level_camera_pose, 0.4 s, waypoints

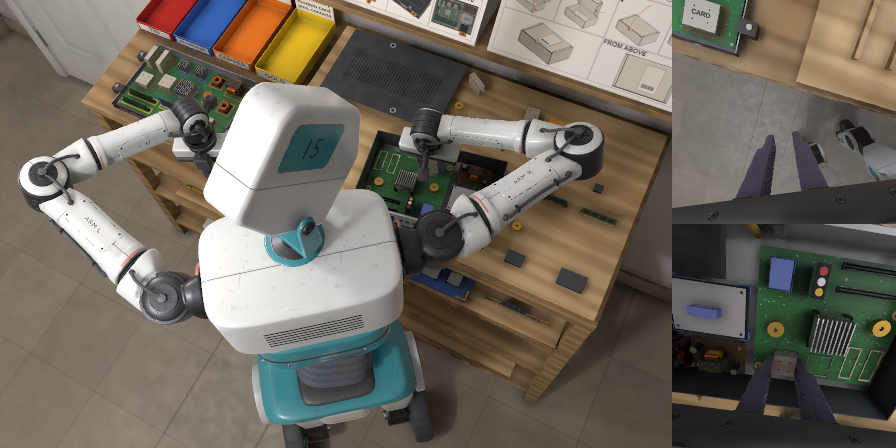R 93 1408 841, 8 97 22, -94 0 34, 31. L -402 1341 791, 0 100 0, 100 0 -7, 26. Base. Camera 1448, -9 89 44, 100 10 0
R523852460508597522406500534031 L399835448500600500600500493026 B500500500

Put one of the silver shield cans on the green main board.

R524857459507598520406500534001 L400835448500600499600500493026
